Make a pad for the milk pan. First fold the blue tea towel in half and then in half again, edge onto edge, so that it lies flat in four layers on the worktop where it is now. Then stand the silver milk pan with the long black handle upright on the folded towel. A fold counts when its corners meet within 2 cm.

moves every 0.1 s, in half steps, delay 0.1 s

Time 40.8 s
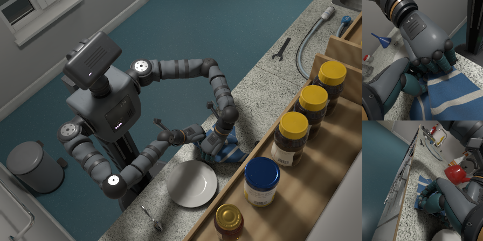C555 R472792423513599511580483557000t516541623i519555625m505553625r487548621l472550609e408735351 L487792407506600505581492558026t515474625i521433625m504433625r488433621l472431609e490743478

R494500499509500486500 L504460499t500510500i500490500m500490500r500490500l500490500
R493500498515500479500 L517448512498498501500t500508500
R493500498517500475500 L531444532497494502500e499472523
R493502498513500478500 L543462555495490504500
R494502499511500482500 L548486571495490504500
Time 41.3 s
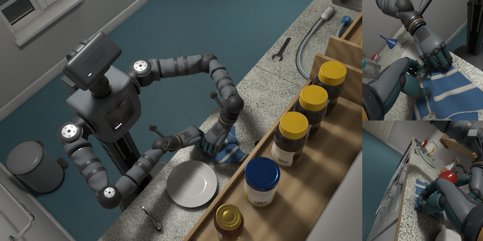C555 R472792423529593521576464554000t516541623i519555625m505553625r487548621l472550609e401745347 L493780411505600503579494561045t515483625i521423625m504423625r488423621l472421609e490738481

R496500501511500484500 L546502578495488506500
R494502499509500488500 L534506579495488506500
L507510577497490502500
L481514572498492501500
L469514558500494500500
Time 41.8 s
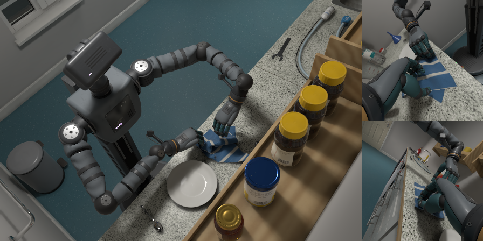C555 R472792423538588528572453551000t516541623i519556625m505553625r487548621l472550609e395755345 L501781433500600499573501569045t515483625i521423625m504423625r488423621l472421609e485738498

L468512541
L478506521501498502500
hold
hold
hold
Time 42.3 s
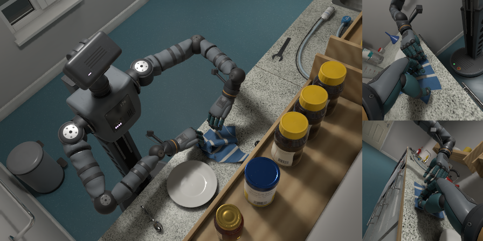C555 R472792423538588528572453551000t516541623i519556625m505553625r487548621l472550609e395755345 L496784440499600499571501571045t515483625i521423625m504423625r488423621l472421609e480738509

hold
hold
R498498501 L497498500
L500498500
R498498501
hold
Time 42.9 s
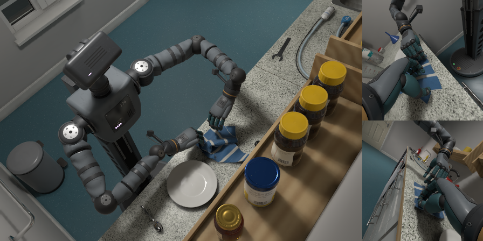C555 R472792423538588528572453551000t516541623i519556625m505553625r487548621l472550609e395755345 L497784440499600499571501571045t515483625i521423625m504423625r488423621l472421609e480738509

hold
hold
L486514498500500497500
L476530495
L478536497502500499500
L483538498
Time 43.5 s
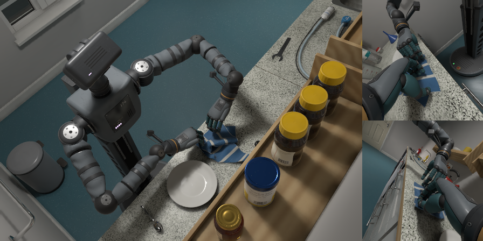C555 R472792423538588528572453551000t516541623i519556625m505553625r487548621l472550609e395755345 L494788440500600500571500571045t515483625i521423625m504423625r488423621l472421609e479738509

L490532497
L494524499
L496512501
hold
hold
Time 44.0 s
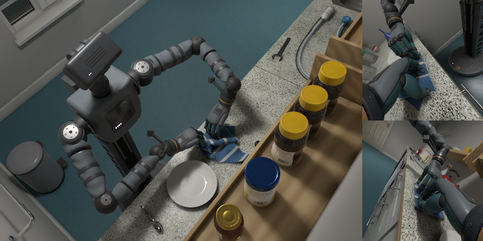C555 R473792423538588528572453551000t516541623i519556625m505553625r487548621l472550609e395755345 L493795440500600500571500570045t515483625i521423625m504423625r488423621l472421609e479740510

L497500500
L497502500
L497504500
hold
L497502500
hold
L497504500r500499500
hold
Lt500494500i500504501m500504501r500505500l500504500
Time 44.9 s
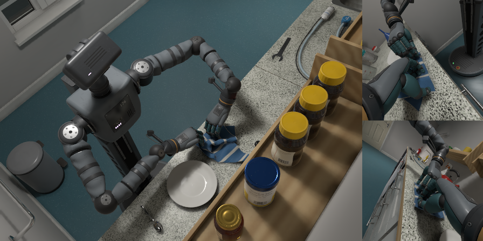C555 R472792423538588528572453551000t516541623i519556625m505553625r487548621l472550609e395755345 L493795440500600500571500570045t515483625i521423625m504424625r488423621l472421609e479740509

L496504498r500505500
L493504498i500505500m500505500r500505500l500505500
L494506499t500495500i500507500m500505500r500505500l500505500
L494506499t500495500i500507500m500505500r500505500l500505500
L494504499m500505500r500505500l500505500
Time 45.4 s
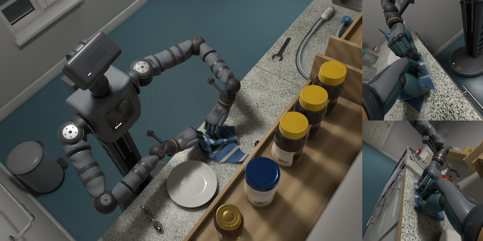C555 R472792423538588528572453551000t516541623i519556625m505553625r487548621l472550609e395755345 L492795439500600499571501570032t515476625i521429626m504429625r488430621l472428609e479740509

L494506499t500495500i500507500m500505500r500505500l500505500
L494506499t500495500i500507500m500505500r500505500l501505500
L494506499t500495499i500507499m500505500r500505500l501506500
L496506498t500495499i500507499m500505500r500505500l500506500
L494506499t500495500i500507500m500505500r500505500l500505500
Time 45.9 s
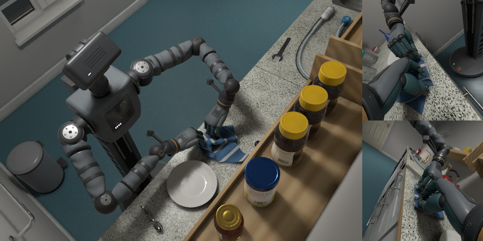C555 R472792423538588528572453551000t516541623i519556625m505553625r487548621l472550609e395755345 L491795438500600499571501571017t515469624i521438626m504437625r488437622l473436609e479740509

L494504499i500505500m500504500r500505500l500505500
L494506499t500497500i500506500m500504500r500505500l500506500
R497498500m500489494 L494506499t499495500i500507499m500505500r500505500l500506500
Lt499494499i500507499r500505500l500506500
Lt500494500i500507499m500505500r500505500l500506500
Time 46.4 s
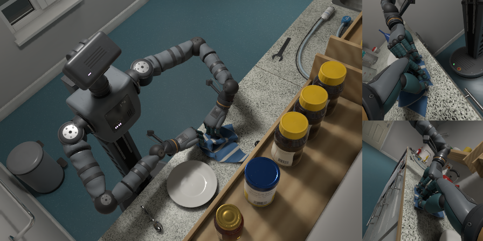C555 R473792424538588528572453551000t516541623i519556625m504553625r487548621l472550609e395755345 L490795437500600499571500571005t515465625i521446626m504444625r488444622l472445609e479740509

L498506501t500494499i500502499m500505500r500506500l500506500
Ri500478490 Lt500493500m500505500r500506500
Lt500496499m500506500r500505500
Rt504532483 Lt501483494i499510496m500504498
Rl500499500 Lt503469486i498518492m500508496r500502499
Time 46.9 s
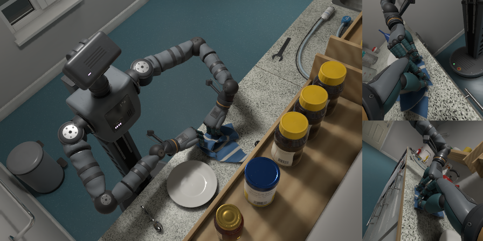C555 R472792424538588528572453551000t517541623i521555625m503553625r487548621l472550609e395755345 L490795437500600500571500570000t515463626i521449626m504449626r487452622l472451610e479740509

Lt505458478i497523489m501510494
Rr500499500
Rm502488494 Li497523488
hold
L497504502
L498494501
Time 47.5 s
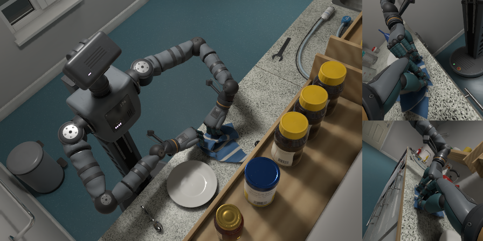C555 R473792424538588528572453551000t517541623i521555626m504554626r487547622l472549609e395755345 L490795437500600500571500570000t515461625i522449626m505449625r487453621l472451610e479740509

L501484504
L503474508
L502468509
L502470506
L501484504
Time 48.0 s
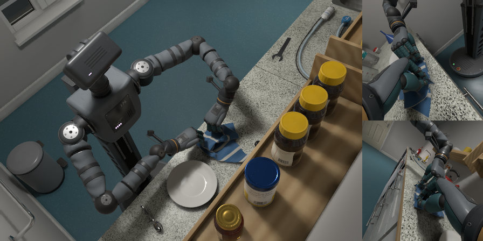C555 R473792424538588528572453551000t517541623i521555626m505554626r487547622l472549609e395755345 L491790438500600500571500570000t515460625i522449626m505448626r487453621l472451610e479739509

hold
Rt503532482
hold
R496494498 L498492501
R494476499 L496478498
R493456498 L495462496
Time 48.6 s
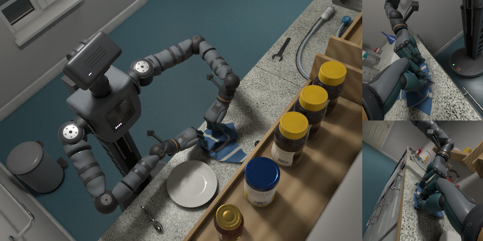C555 R473791424539588528571452551000t517542623i521555626m505554626r487547622l472549609e395754345 L491788438500600500571500570000t515460625i522449626m505448626r487453621l472451610e479739510

R494442495 L494450495
R494432492 L491442492
R492432489498500501500 L489436488498500501500
R490432487498500504500 L488432484495500504500
R489432486496500505500 L487434482495500504500
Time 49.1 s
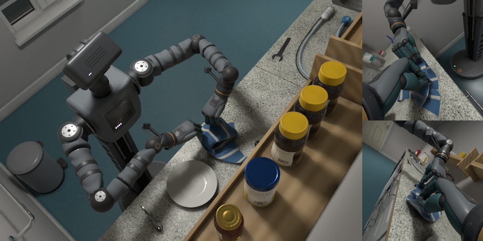C555 R472775422538588527572453551000t517542623i521555626m505554626r487547622l472549609e396741342 L489774436500600499571501570000t515460625i522449626m505448626r487453621l472451610e480736508

R488434484495500504500 L487436482495500504500
R487438482495500504500 L490438483495498504500
R488444484498500504500 L491442484498498504500
R490454487500500503500e490470503 L490452487498500504500e510484480
R493466490500500503500e491468504 L493468490
